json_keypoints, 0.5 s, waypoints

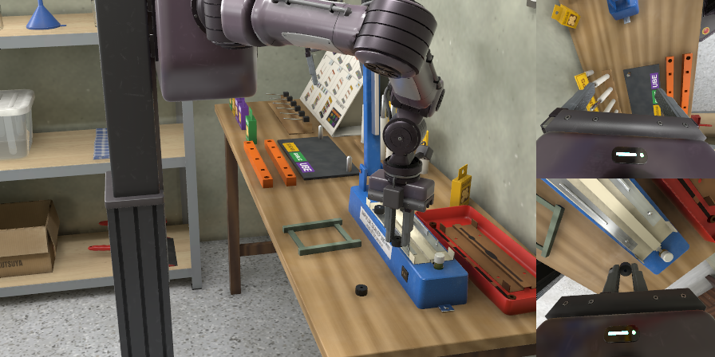R 366 -247 109, 0 0 -100, 71 -70 0, 20. L 411 303 280, 19 -11 -98, -94 27 -22, 110. Base. Camera -105 -1372 726, 18 91 -38, 98 -20 -1
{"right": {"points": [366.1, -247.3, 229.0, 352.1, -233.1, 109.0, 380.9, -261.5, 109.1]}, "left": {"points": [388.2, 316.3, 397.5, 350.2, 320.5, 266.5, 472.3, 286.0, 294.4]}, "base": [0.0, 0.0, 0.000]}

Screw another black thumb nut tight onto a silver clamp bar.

{"right": {"points": [441.1, -226.9, 232.3, 431.9, -228.1, 112.2, 451.4, -223.9, 112.4]}, "left": {"points": [387.8, 315.6, 398.0, 350.2, 319.9, 266.9, 472.3, 285.3, 295.1]}, "base": [-0.2, 0.0, 0.000]}
